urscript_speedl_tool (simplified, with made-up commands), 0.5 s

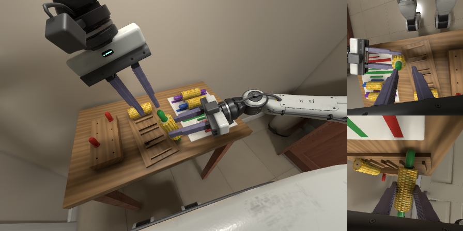R -6 330 238, -93 34 -11, 12 1 -99, 42. L -69 224 231, 30 95 4, -88 29 -36, 34. Base. Head -16 49. Camera 422, 0 75 66, 100 0 0

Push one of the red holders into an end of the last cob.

right: speedl(in_tool([-0.008, -0.029, -0.042, -0.05, 0.29, -0.05]), a=5)
right: rq_move(177)
left: speedl(in_tool([-0.052, 0.221, 0.020, -0.31, -0.09, 0.00]), a=5)
left: rq_move(186)
set_base([0.000, 0.000, 0.000])
set_head([0.00, 0.00])
